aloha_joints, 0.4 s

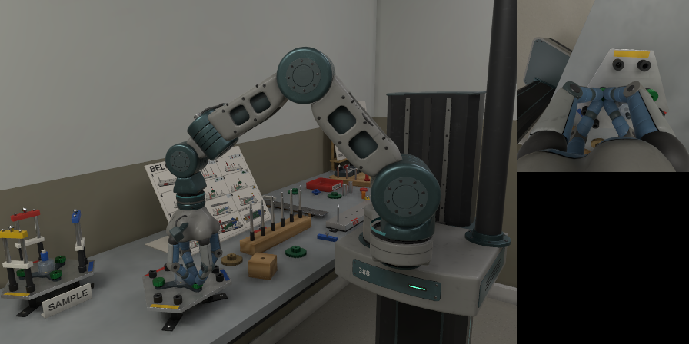R joints -25 90 32 97 0 51 39, 389 -302 89, 0 0 -100, -22 -97 0, 7, tips 0 -13 155, 14 0 155, 0 13 155, -13 0 155. Torso joints 588. Base. Camera 901 335 492, -74 -64 -22, -65 76 -4
[-0.444, 1.566, 0.560, 1.693, 0.001, 0.890, 0.673, 0.05, 0.000, -0.013, 0.155, 0.014, 0.000, 0.155, 0.000, 0.013, 0.155, -0.013, 0.000, 0.155, 0.588, 0.000, 0.000, 0.000]

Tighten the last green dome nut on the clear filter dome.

[-0.424, 1.548, 0.567, 1.708, 0.001, 0.868, 1.633, 0.00, 0.000, -0.003, 0.149, -0.005, 0.000, 0.144, 0.000, -0.005, 0.144, 0.005, 0.000, 0.144, 0.587, 0.000, 0.000, 0.000]
